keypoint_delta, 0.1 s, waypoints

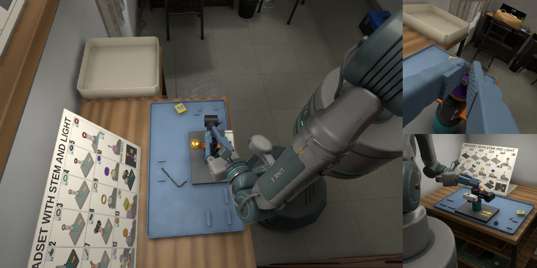R 57 630 349, -35 26 90, 92 -6 38, 7. Camera 801, 3 88 48, 100 -3 0

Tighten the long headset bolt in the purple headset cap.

R472500494563501522558501506
